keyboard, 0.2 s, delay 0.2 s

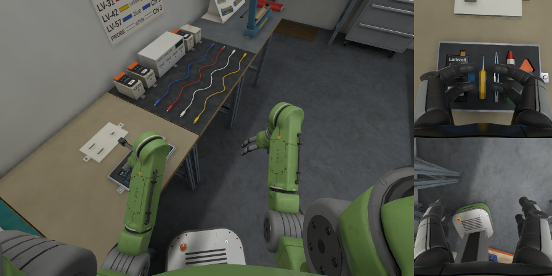R 225 659 354, -3 100 8, 99 4 -15, 126, tips 18 -74 147, 18 74 147, -18 74 147, -18 -74 147. L -264 623 296, -47 84 26, 48 0 88, 24, tips 18 21 130, 18 -19 130, -18 -20 131, -18 21 131. Base. Camera 656, 0 84 54, 100 0 0

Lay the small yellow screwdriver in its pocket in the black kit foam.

L> d13 r35 s4 e6 z40 thumb 0 6 9 index 0 -3 7 middle 0 -3 7 ring 0 3 7
